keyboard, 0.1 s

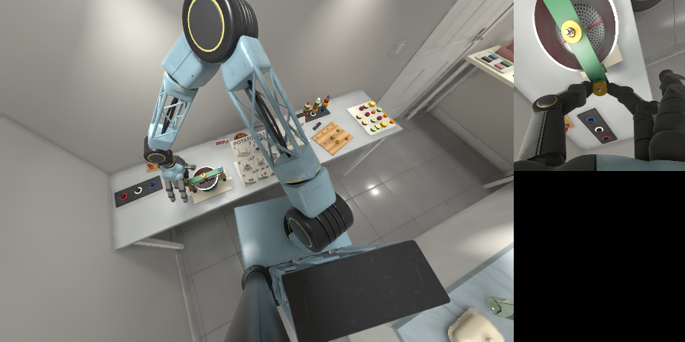R -369 803 356, 0 100 -1, -7 -1 -100, 19, tips 0 -22 175, 30 103 172, 0 21 177, -30 104 172. Base. Camera 983, 0 89 45, 100 0 0

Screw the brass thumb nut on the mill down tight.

> x15 index 0 -1 0 ring 0 -1 1
